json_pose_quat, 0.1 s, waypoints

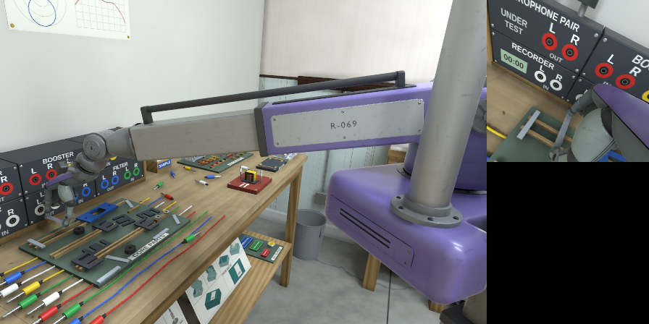R 501 717 61, -17 19 -97, 75 67 0, 28, tips 15 13 122, 15 80 123, 7 32 72, -8 29 65, -17 31 57. Base. Camera -312 568 466, 87 -37 -32, -38 -92 5
{"arm": {"position": [0.501, 0.717, 0.061], "rotation": [0.118, -0.406, -0.905, -0.052], "gripper": 0.028, "thumb": [0.015, 0.013, 0.122], "index": [0.015, 0.080, 0.123], "middle": [0.007, 0.032, 0.072], "ring": [-0.008, 0.029, 0.065], "little": [-0.017, 0.031, 0.057]}, "base": [0.000, 0.000, 0.000]}

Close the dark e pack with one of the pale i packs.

{"arm": {"position": [0.502, 0.715, 0.080], "rotation": [0.117, -0.406, -0.905, -0.051], "gripper": 0.014, "thumb": [0.016, 0.021, 0.121], "index": [0.016, 0.071, 0.123], "middle": [0.007, 0.032, 0.071], "ring": [-0.008, 0.029, 0.064], "little": [-0.016, 0.031, 0.057]}, "base": [0.000, 0.000, -0.001]}
